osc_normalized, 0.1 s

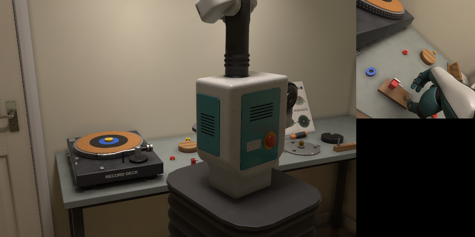R 483 -297 68, 0 0 -100, 97 -23 0, 27, tips 15 26 125, 23 67 126, 6 68 125, -10 40 66, -21 39 60. Base. Camera -726 698 716, 78 -55 -29, -58 -82 -1

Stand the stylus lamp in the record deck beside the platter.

[0.001, -0.001, -0.037, 0.000, 0.000, 0.000, 0.44, 0.000, 0.000, 0.000, 0.000, 0.000, 0.000, 0.000, 0.000, 0.000, 0.000, 0.000, 0.000, 0.000, 0.000, 0.000, 0.000, 0.000, 0.000]
